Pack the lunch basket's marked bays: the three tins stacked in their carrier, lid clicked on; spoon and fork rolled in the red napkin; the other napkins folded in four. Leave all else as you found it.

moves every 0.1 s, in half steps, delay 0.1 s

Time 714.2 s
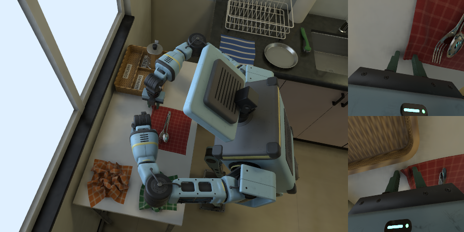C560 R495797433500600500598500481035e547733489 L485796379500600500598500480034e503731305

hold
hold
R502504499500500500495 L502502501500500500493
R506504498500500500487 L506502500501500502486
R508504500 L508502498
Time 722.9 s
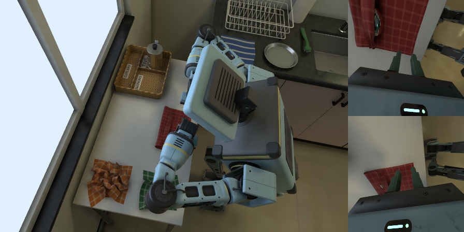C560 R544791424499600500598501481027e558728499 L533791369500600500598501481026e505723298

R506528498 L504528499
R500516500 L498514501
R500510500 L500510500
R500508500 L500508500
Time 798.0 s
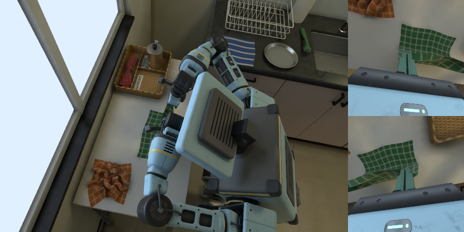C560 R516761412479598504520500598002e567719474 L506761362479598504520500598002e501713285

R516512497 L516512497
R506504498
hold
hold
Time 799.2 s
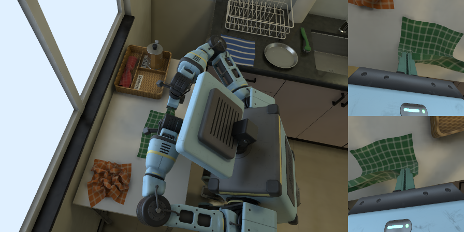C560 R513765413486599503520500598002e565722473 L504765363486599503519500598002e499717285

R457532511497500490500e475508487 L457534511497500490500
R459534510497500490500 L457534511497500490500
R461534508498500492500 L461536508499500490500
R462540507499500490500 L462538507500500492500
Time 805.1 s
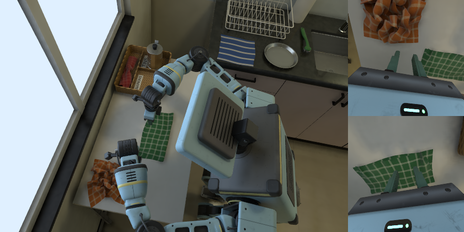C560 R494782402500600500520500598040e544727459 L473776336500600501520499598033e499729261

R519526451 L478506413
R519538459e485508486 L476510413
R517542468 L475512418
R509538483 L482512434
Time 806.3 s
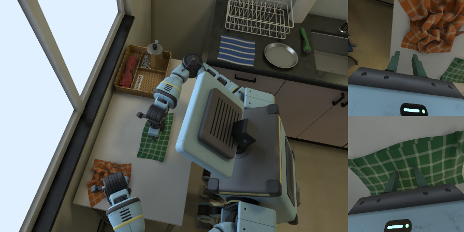C560 R499796390500600500520500598040e540733455 L466779309500600500520500598033e505731242

R500504500500500500494
hold
hold
hold
R501504502500500500494
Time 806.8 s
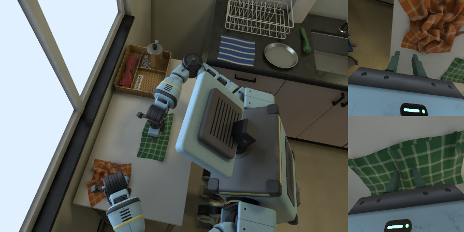C560 R499796390500600500520500598034e540733455 L466779309500600500520500598033e505731242

hold
hold
hold
R500504500502500499494
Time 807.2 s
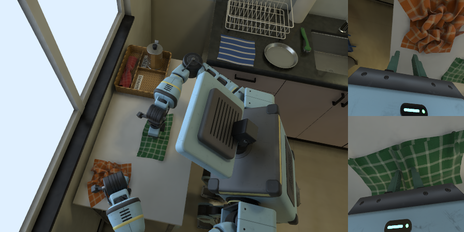C560 R499796390500600500520501598028e540733455 L466779309500600500520500598033e505731242

hold
hold
hold
R499504502499500498495
hold
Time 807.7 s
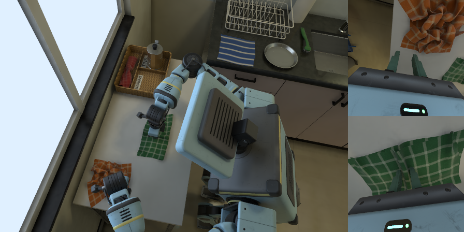C560 R499796390500600500520500598017e540733455 L466779309500600500520500598033e505731242

R501504502500500500500
hold
R500504500500500500494
hold
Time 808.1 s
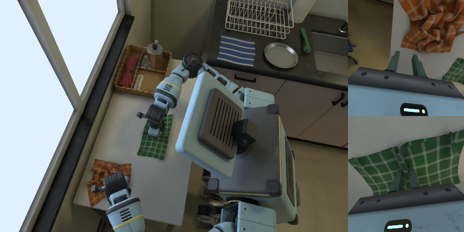C560 R499796390500600500520500598012e540733455 L466779309500600500520500598033e505731242

hold
hold
R500504500500500500496
hold
hold
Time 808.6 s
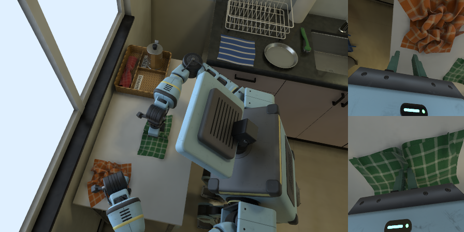C560 R499796390500600500520500598009e540733455 L466779309500600500520500598033e505731242

hold
R501504502502500499495
R501504502502500499495
hold
hold
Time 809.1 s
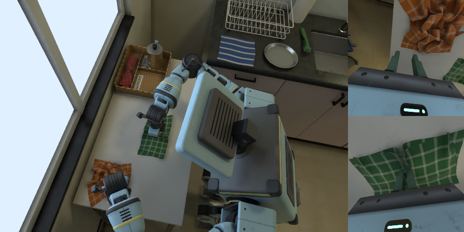C560 R499796390500600500520500598007e540733455 L466779309500600500520500598033e505731242

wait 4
R501492502
R501476502
R500458500
R500446500
R500442500
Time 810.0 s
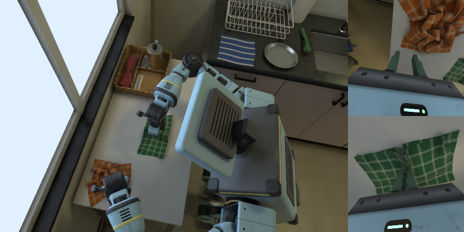C560 R499790390500600500520500598007e540729455 L466779309500600500520500598033e505731242

R500442500
R500442500e505464496
R500442500
R502444501500502500500
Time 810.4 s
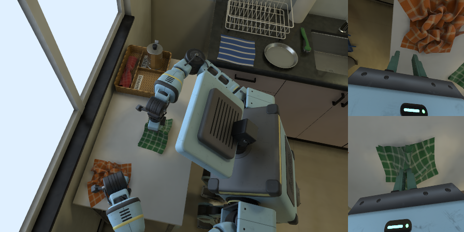C560 R499777391500600500520500598007e541723454 L466779309500600500520500598033e505731242

R503444503500504500500
R505444509500508500500
R508444514499514498500
R511448517500520500500
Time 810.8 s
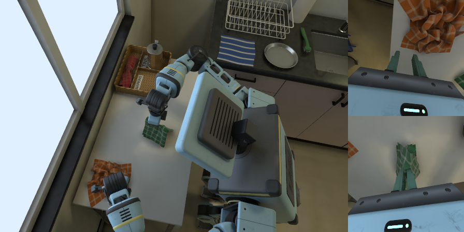C560 R500765392500600500524500597007e544718455 L466779309500600500520500598033e505731242

R515456523500524500500
R517470528500526500500
R517482530500528500500e527486521
R519488530500528500500
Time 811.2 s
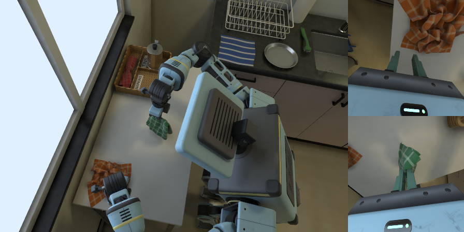C560 R503757397500600500541500591007e549714459 L466779309500600500520500598033e505731242

R519490528500528500500
R514494525500522500500
R510496518499514498500
R504498507499508498500
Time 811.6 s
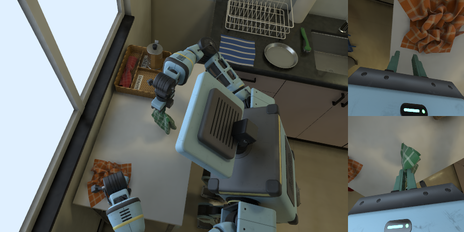C560 R507755403500600500557500582007e553714463 L466779309500600500520500598033e505731242

R501500502
hold
hold
hold
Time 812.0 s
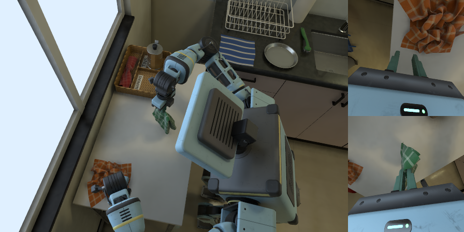C560 R507755403500600500559500581007e553714463 L466779309500600500520500598033e505731242

hold
hold
hold
R505500509501508502500
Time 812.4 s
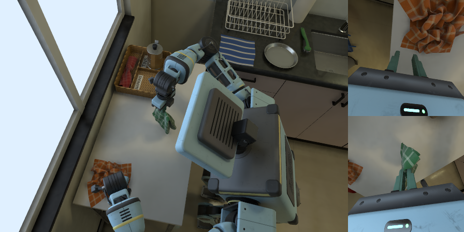C560 R507755403500600500559500581007e553714463 L466779309500600500520500598033e505731242

R508500520501516502500
R514498531500524500500
R516498539499530498500
R517498543500532500500
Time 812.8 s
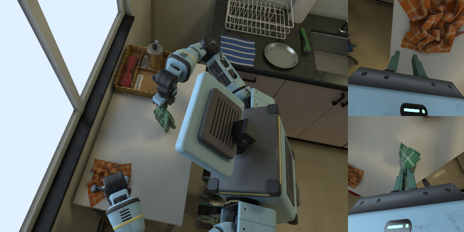C560 R509755408500600500570500572007e558715467 L466779309500600500520500598033e505731242

R517500543500534500500
R517500543500534500500e538500522
R517500543502532499500
R518498545502532499500
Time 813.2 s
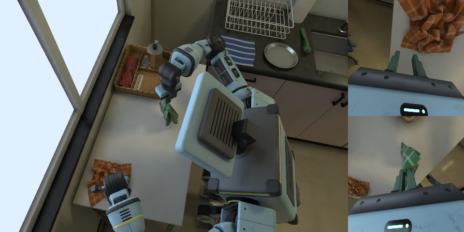C560 R513755418500600500585500552007e566715472 L466779309500600500520500598033e505731242

R516498547500532500500
R517500551500534500500
R516500554500534500500
R515500558500532500500
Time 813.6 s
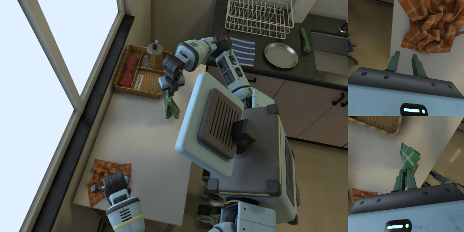C560 R516755428500600500596500530007e574718477 L466779309500600500520500598033e505731242

R515500562500532500500
R514502567500532500500e545512518
R515502571502532499500
R514500573502534499500
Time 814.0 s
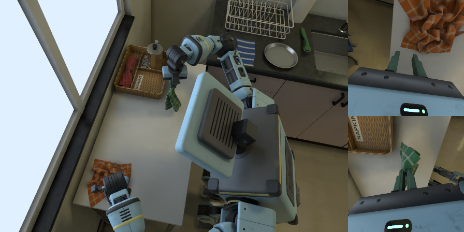C560 R520755442500600500600500506007e584721481 L466779309500600500520500598033e505731242

R511502572500532500500
R500502571500526500500
R489504568500520500500
R481506554
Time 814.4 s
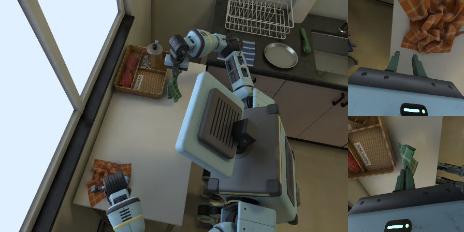C560 R521755457500600500599500484002e589725482 L466779309500600500520500598033e505731242

R479506535502504499500
R488504514
hold
R500500500
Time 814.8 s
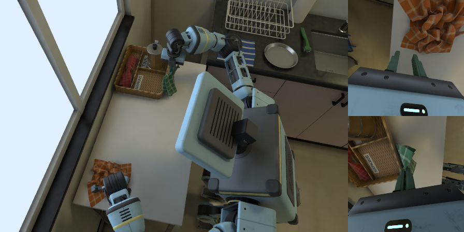C560 R518756464501600500598499480002e588725482 L466779309500600500520500598033e505731242

hold
hold
hold
hold
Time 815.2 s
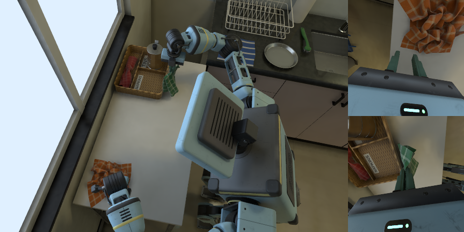C560 R518756464500600500598500481002e588725482 L466779309500600500520500598033e505731242

hold
hold
hold
R500500500498500501500
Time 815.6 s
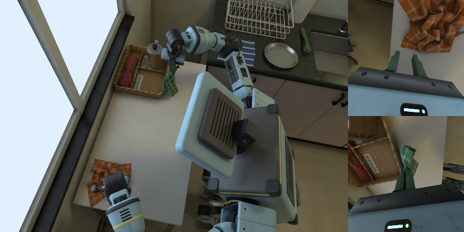C560 R518756464500600500598500481002e588725482 L466779309500600500520500598033e505731242

hold
hold
hold
hold
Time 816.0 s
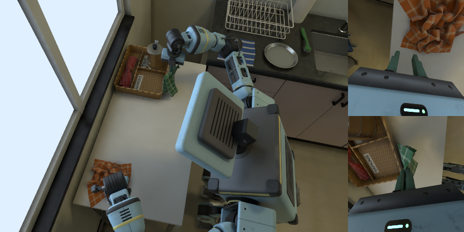C560 R518756464500600500598500481002e588725482 L466779309500600500520500598033e505731242

hold
hold
hold
R488504502
